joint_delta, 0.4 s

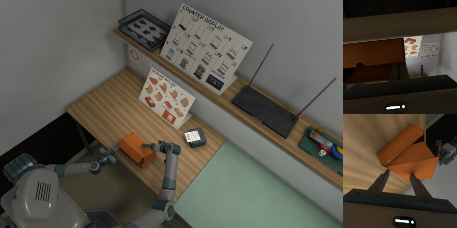R joints 48 11 -41 71 76 -80 -9, 674 52 906, -6 71 -70, -68 48 55, 74. L joints -2 27 -38 111 -70 -44 91, 598 203 898, 100 3 2, -3 100 -5, 2. Torso joints 791. Base. Camera 145 -397 2308, 49 30 -82, 64 -76 11

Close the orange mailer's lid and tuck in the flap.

R499500499501498500501500 L502502500504514498489511 B500500500
